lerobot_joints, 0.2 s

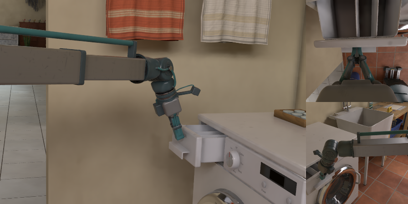R joints -36 86 220 220 -9 -65 -140, 862 549 806, 38 10 -92, 0 -99 -10, 0. Torso joints 593. Camera 381 -673 1141, 30 94 -18, 95 -30 4
{"j1.pos": -36.0, "j2.pos": 85.7, "j3.pos": 219.9, "j4.pos": 219.8, "j5.pos": -9.2, "j6.pos": -64.5, "j7.pos": -140.4, "grip.pos": 0, "t1.pos": 593.3}

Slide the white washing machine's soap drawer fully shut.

{"j1.pos": -34.1, "j2.pos": 85.9, "j3.pos": 241.3, "j4.pos": 241.4, "j5.pos": -8.5, "j6.pos": -64.2, "j7.pos": -142.5, "grip.pos": 0, "t1.pos": 593.3}
